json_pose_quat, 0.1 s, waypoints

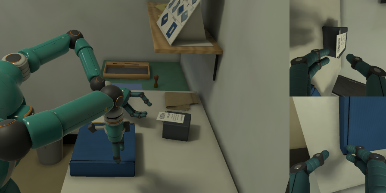R 522 -164 129, 7 21 -97, -6 98 21, 37, tips 0 -28 145, 12 27 147, -12 26 147. L 612 211 101, 91 -20 -37, 36 -8 93, 37, tips 0 28 145, 12 -26 147, -12 -26 147. Base. Camera 594 -1054 765, 1 90 -43, 100 1 4
{"right": {"position": [0.522, -0.164, 0.129], "rotation": [0.039, -0.024, 0.993, 0.107], "gripper": 0.037, "thumb": [0.000, -0.028, 0.145], "index": [0.012, 0.027, 0.147], "middle": [-0.012, 0.026, 0.147]}, "left": {"position": [0.612, 0.211, 0.101], "rotation": [0.438, 0.646, 0.517, 0.351], "gripper": 0.037, "thumb": [0.000, 0.028, 0.145], "index": [0.012, -0.026, 0.147], "middle": [-0.012, -0.026, 0.147]}, "base": [0.000, 0.000, 0.000]}

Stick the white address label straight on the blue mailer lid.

{"right": {"position": [0.523, -0.164, 0.129], "index": [0.012, 0.027, 0.146]}, "left": {"position": [0.632, 0.206, 0.088], "rotation": [0.439, 0.648, 0.515, 0.350]}}
